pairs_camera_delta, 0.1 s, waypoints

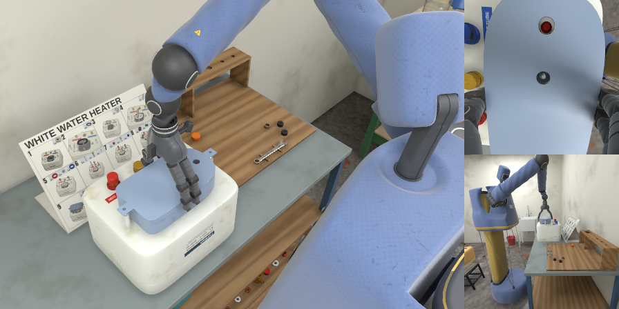R -162 69 1125, -6 71 70, 72 52 -47, 148, tips 0 -86 177, 15 85 179, -15 85 179. Base. Camera 1113, 7 -71 -70

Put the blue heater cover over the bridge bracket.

position x=+0 y=+1 z=+2 rotation rx=+0.0 ry=-0.4 rz=+0.3 grip=-15 thumb thumb_x=+0 thumb_y=+11 thumb_z=+3 index index_x=+0 index_y=-9 index_z=+2 middle middle_x=+0 middle_y=-9 middle_z=+2 | base forward=+0 left=-1 turn_left=+0.0
